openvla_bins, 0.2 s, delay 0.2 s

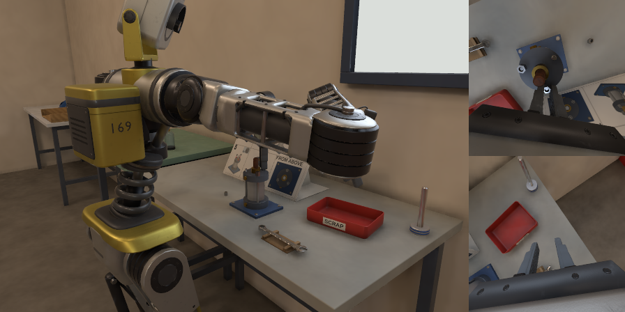R 281 54 820, 41 84 35, 28 25 -93, 32. L 96 28 1134, 2 96 26, -11 -26 96, 12. Base. Camera 473, -2 -96 -26

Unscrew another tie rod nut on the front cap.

128 128 128 128 128 128 75 128 128 128 127 74 113 0 128 128 128
